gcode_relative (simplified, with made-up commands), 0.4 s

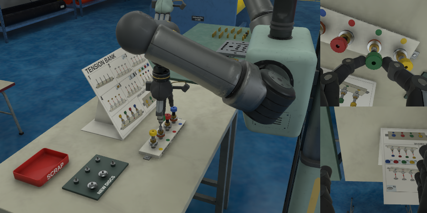R 528 -400 304, 0 0 -100, 0 100 0, 126, tips 0 -75 145, 23 74 147, 0 74 147, -23 74 147. L 414 14 111, 1 -3 -100, -14 99 -4, 21, tips 0 21 145, 23 -88 140, 0 -18 147, -23 -87 141. Base. Camera 89 1028 701, 27 -84 -46, -95 -30 -1

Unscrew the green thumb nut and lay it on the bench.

T1 G91 G1 X-0.3 Y0.2 Z0.2
T2 G91 G1 X-50.6 Y-3.4 Z6.5 A0.0 B-0.1 C-25.6 S6.5
